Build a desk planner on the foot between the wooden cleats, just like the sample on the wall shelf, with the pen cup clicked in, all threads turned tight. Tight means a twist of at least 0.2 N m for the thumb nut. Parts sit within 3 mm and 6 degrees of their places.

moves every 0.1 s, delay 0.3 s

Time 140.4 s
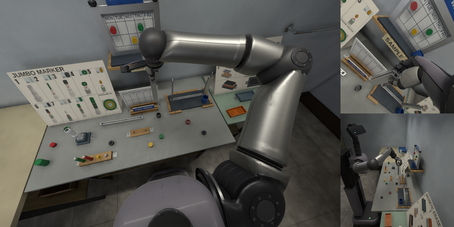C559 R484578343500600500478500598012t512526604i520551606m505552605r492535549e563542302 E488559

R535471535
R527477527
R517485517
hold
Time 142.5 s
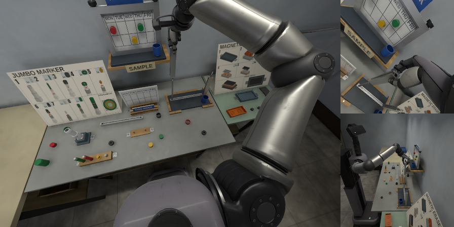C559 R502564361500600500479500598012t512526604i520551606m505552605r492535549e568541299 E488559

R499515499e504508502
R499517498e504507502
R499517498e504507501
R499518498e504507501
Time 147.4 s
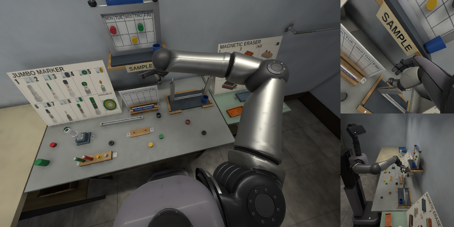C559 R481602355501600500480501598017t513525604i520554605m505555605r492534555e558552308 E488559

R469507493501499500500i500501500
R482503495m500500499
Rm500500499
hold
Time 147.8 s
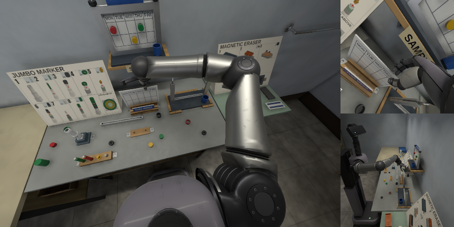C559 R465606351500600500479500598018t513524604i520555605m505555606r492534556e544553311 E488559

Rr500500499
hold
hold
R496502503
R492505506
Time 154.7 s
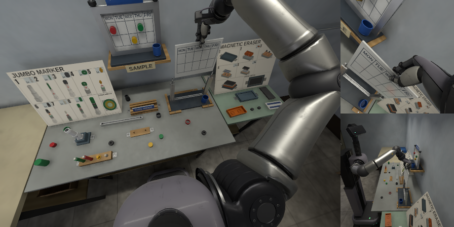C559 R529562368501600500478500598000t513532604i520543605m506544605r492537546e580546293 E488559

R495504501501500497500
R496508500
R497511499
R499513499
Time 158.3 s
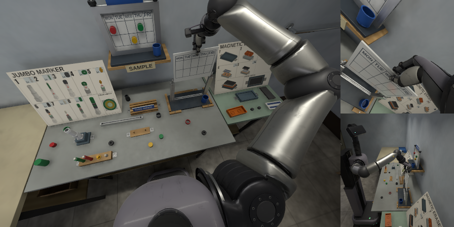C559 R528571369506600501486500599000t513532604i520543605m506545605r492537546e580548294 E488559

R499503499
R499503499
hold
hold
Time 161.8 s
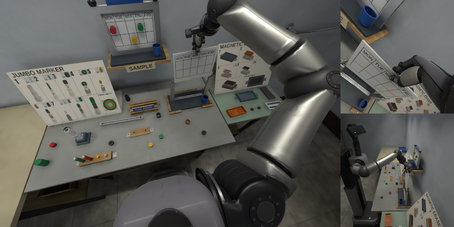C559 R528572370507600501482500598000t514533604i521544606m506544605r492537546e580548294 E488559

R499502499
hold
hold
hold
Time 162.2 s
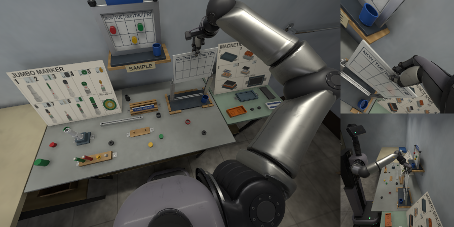C559 R528573370507600501482500598000t514533604i521544606m506544605r492537546e580549294 E488559

hold
Rt503515494i496491496
hold
hold
hold
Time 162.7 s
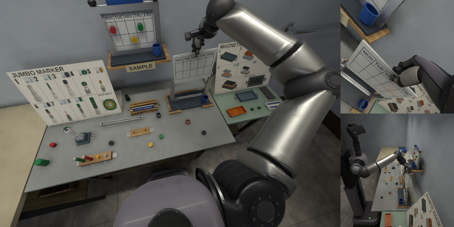C559 R528574370507600501482500598000t514533604i521544606m506544605r492537546e580549294 E488559

hold
R497499498501499500500
R496498498
hold
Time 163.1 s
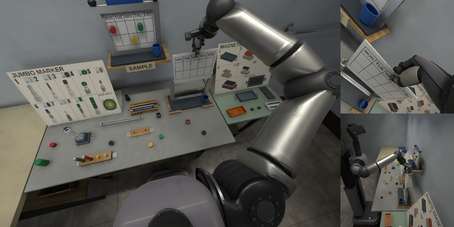C559 R528574370507600501482500598000t514532604i519544606m506544605r492537546e580549294 E488559

R497498499500500501500
R497500499e500504502
R498501499
R499503499
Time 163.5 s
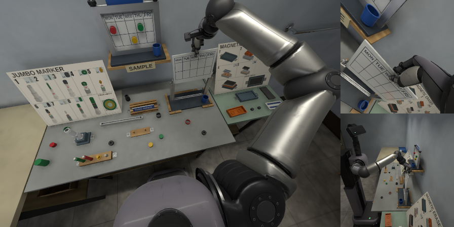C559 R527574370507600502482500598000t514532604i519544606m506544605r492537546e580549294 E488559

R500503499
R500504499
R499504499
R499503499500500501500t502515494
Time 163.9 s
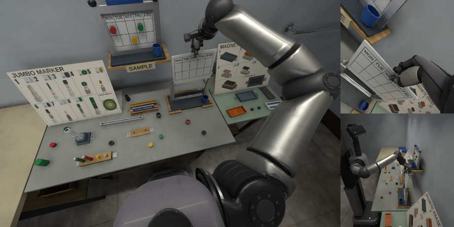C559 R527575370506600501482500598000t514532604i519544606m506544605r492537546e580550294 E488559

R499503499
hold
hold
hold
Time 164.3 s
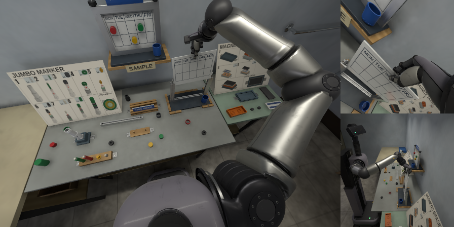C559 R527576370506600501482500598000t513532604i519544606m506544605r492537546e581551294 E488559

R499501500
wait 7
R499500500
R499499500
R499497500
R499495500
R499494500
R499492499
R499492499t501515494i499492497
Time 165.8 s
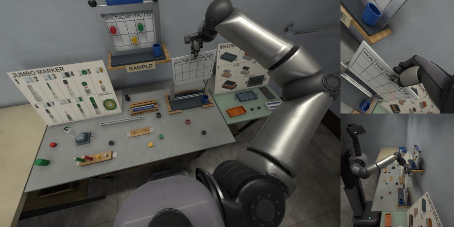C559 R527576370505600501482500598000t513532604i519544606m506544605r492537546e581550294 E488559

hold
R499496499
hold
hold
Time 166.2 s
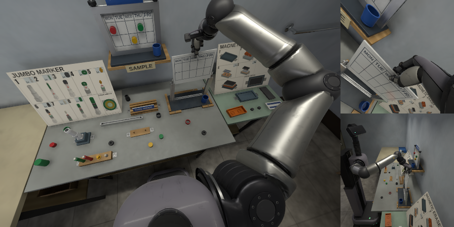C559 R527574370505600501482500598000t513532604i520544606m506544605r492537546e580550294 E488559

hold
hold
hold
R499499499500499500500
hold
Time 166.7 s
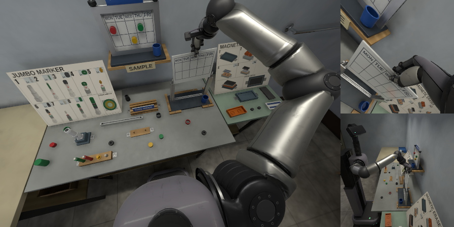C559 R527574370505600501482500598000t513532604i521544606m506544605r492537546e580550294 E488559

R499499500499499501500
hold
R498499500500499501500
R498500499500499501500
R499501499
R499502499
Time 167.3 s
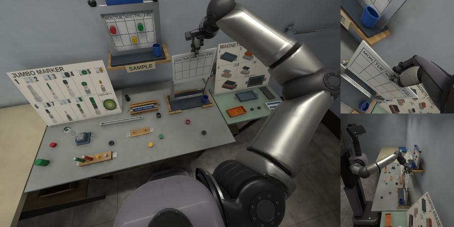C559 R527574370505600501481500598000t513532604i521544606m506544605r492537546e580550294 E488559

R500504499
R499504499
R500504499500500501500
R499503499
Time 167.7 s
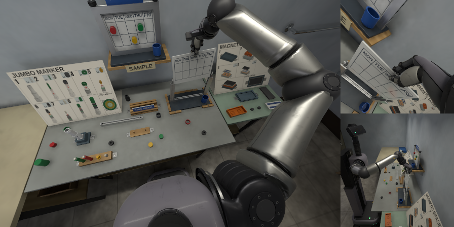C559 R527575370504600501480500598000t513532604i521544606m506544605r492537546e580550294 E488559

hold
hold
hold
hold
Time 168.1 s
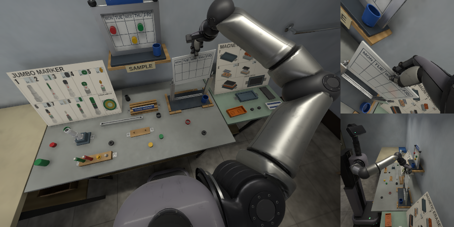C559 R527576370503600501480500598000t513532604i521544606m506544605r492537546e581551294 E488559

R500501498500500501500
R501503497
R503506495499500503500
R504507494499500504500
R505508493499501505500
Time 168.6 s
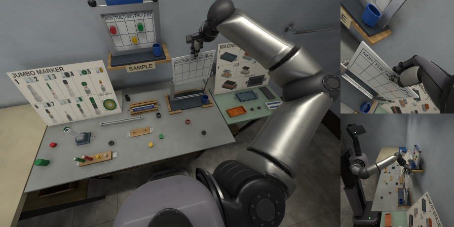C559 R527577370502600501480500598000t513532604i521544606m506544605r492537546e582551294 E488559

R505509494499501505500
R504514495
R503519496499500503500
R501525497
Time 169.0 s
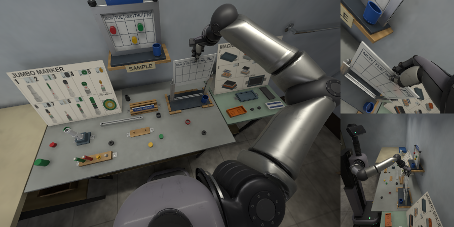C559 R529580368497600500480500598000t513532604i521544606m506544605r492537546e585553292 E488559

R500529498
R500532498e505514499
R499533499t503515494i497493497
R499533499
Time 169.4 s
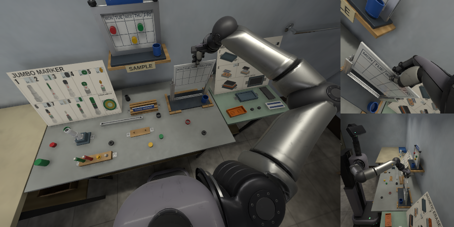C559 R530588368495600499481500598000t513532604i521544606m506544605r492537546e587556290 E488559

R499533499
R499532499
R499529499
R499524498
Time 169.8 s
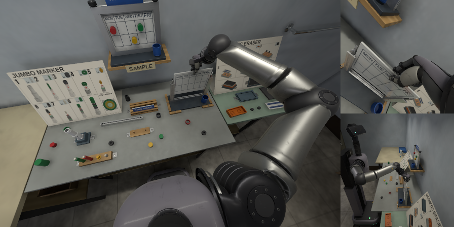C559 R530600368494600499480500598000t513532604i520544606m506544605r492537546e588561290 E488559

R499517499
R499512499
R499507499
R499503499
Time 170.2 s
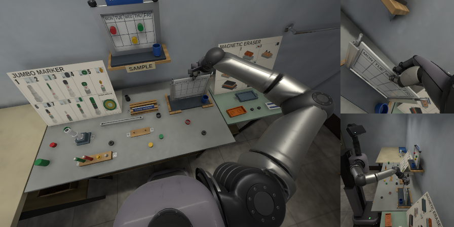C559 R530608368494600499480500598000t513532604i520544606m506544605r492537546e588563290 E488559

hold
hold
hold
R499500499
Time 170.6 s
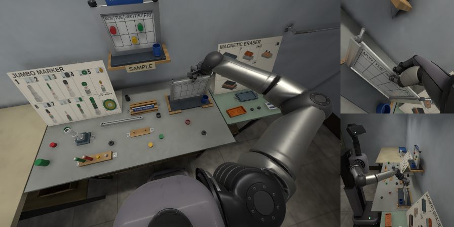C559 R530611368494600499480500598000t513532604i520544606m506544605r492537546e589563290 E488559

hold
R500500499
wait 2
Rt501508498i499496499m499496498
Rt499500500i500499500m500499500
Rt500499500i500501500m500501500
Rt500498500i500503500m500503500
Rt500497500i500504500m500504500
Rt500493500i500510500m500509500r500499502
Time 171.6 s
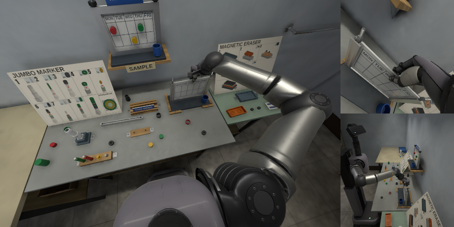C559 R530611368494600499480500598002t513530604i520545606m506545606r492537546e589563290 E488559

Rt500495500i500507500m500507500r500498505
Rt500498500i500505499r500498506
Rr500498505
Rr500499504
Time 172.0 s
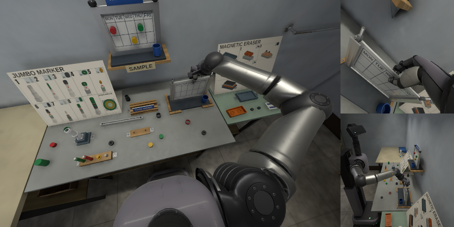C559 R530611368494600499480500598013t513526604i520551606m506551605r492536547e589564290 E488559

Rr500500503
hold
R499498500
R499496499
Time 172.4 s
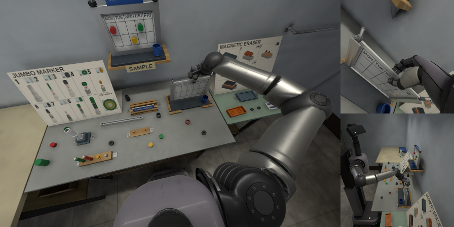C559 R530611368494600499480500598016t513525604i520554605m506554605r492534555e589564290 E488559

R499491499
R499486499
R496482495
R490480489
R480480478t500495500i500504500m500504500
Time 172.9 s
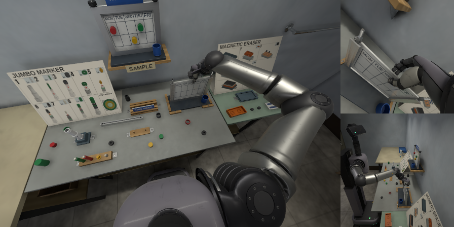C559 R530609368494600499480500598016t513525604i520554605m506554605r492534555e589563290 E488559

R470483466e500496499
R461490459
R454499457500500499500
R449509460
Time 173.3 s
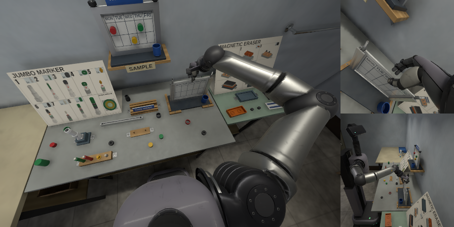C559 R525602362494600499481500598022t513522604i520557605m506557605r492534555e589561289 E488559

R446517463500500498500
R443522467500500498500e467497528
R440525471e459500532
R438527475500500499500e450503534
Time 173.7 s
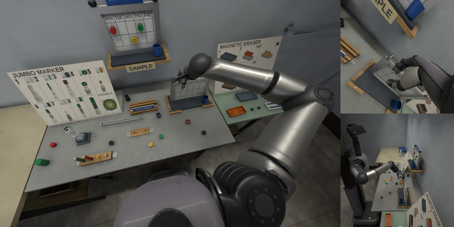C559 R511603350495600499481500598025t513521604i520558605m506558605r492534555e586559292 E488559

R436527479
R435528481500500499500
R434528482
R434528482501500499500e433511521
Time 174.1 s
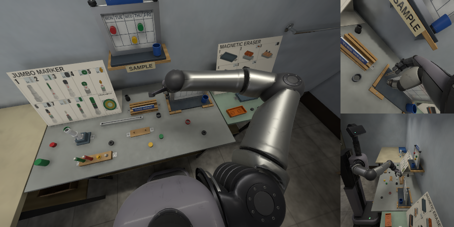C559 R492611341497600499481500598025t513521604i520558605m506558605r492534555e574558302 E488559

R434527483e433517516
R434527482
R434527482
R435528482500500499500
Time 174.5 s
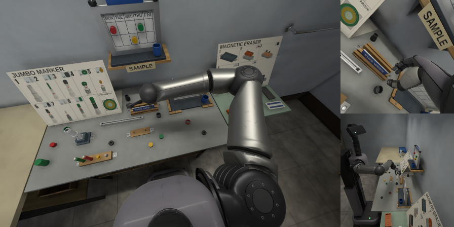C559 R468622335499600499481500598025t513521604i520558605m506558605r492534555e547561313 E488559

R437527483e433520492
R444523485e442521489
R457518488501500500500e456517489
R472511492e472511491
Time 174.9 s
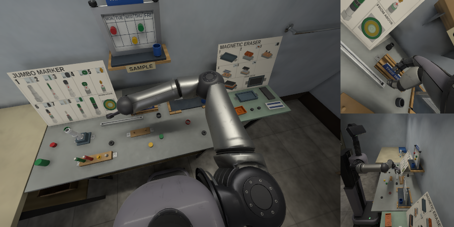C559 R446632330500600499481501598025t513521604i520558605m506558605r492534555e524568313 E488559

R486505495
hold
R499500499
hold
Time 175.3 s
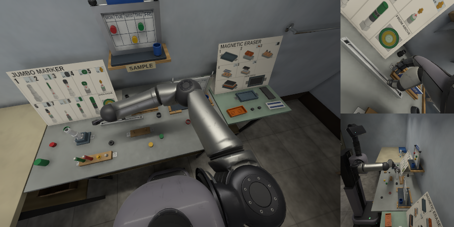C559 R435636327500600500481500598025t513521604i520558605m506558605r492534555e514571310 E488559

hold
hold
hold
R501499500
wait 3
R497505499
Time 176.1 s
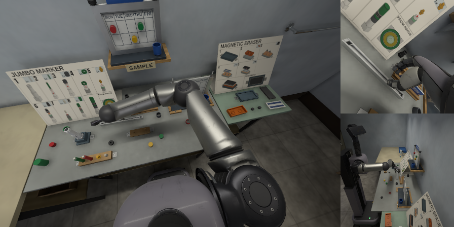C559 R435636327500600500481500598025t513521604i520558605m506558605r492534555e512571310 E488559

R494510498
R489518497
R486522497t500501500
R487524497t500505499i500499500m499497499
R490522497t500504500i500498500m500496500
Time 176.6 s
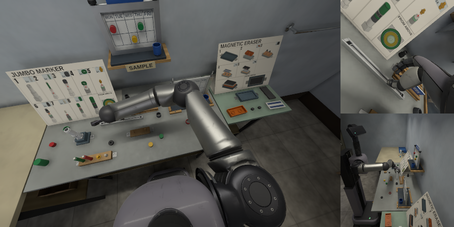C559 R433638326500600500481500598025t513521604i520558605m506558605r492534555e510573309 E488559

R494518498t500504500i500496500m500495500
R496513499t500503500i500496500m500496500e495511496
R498508499t500503500i500496500m500495500
Rt500499500i500496500m500495500
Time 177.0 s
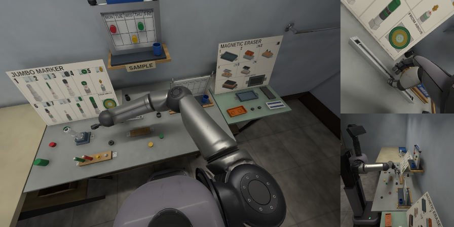C559 R430645326500600500481500598020t513524604i520557605m505556605r492534555e507576307 E488559

Ri500496500m500501500
Ri500496500
Ri500499500m500499499
Rt500506499i499498499m500495499
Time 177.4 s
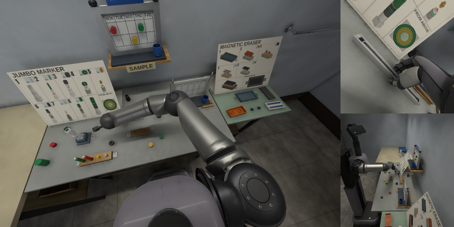C559 R429649326500600500481500598014t513525604i520552605m506551606r492534555e505580306 E488559

Rt501512497i499496498m500493498r500500498
Rt501515496i499494498m499493498
Rm499493497r500500498
Ri499494498r500500498
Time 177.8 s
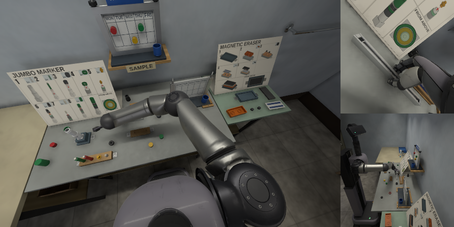C559 R429649326500600500481500598014t513524604i520551605m506551605r492534555e505580306 E488559

Rm500492497r500500498
Rr500500498
R500498500
R500496500r500500498
R500492500
R501487499
R505482500r500501498
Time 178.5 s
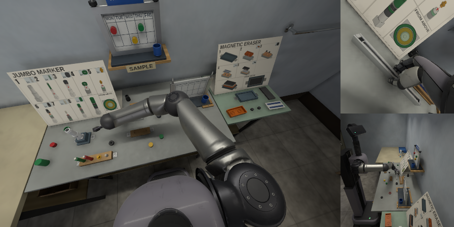C559 R429649326500600500481500598011t513526604i520550605m506550605r492534551e505580306 E488559

R512477502
R524473505e527485513
R538470509
R549468512r500501499
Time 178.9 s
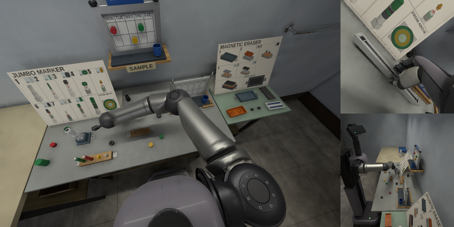C559 R429646326500600500481500598011t513526604i520550605m506550605r492534549e506578307 E488559

R554465514
R557465514e560475510
R558466514e561477505
R559466514e562478500
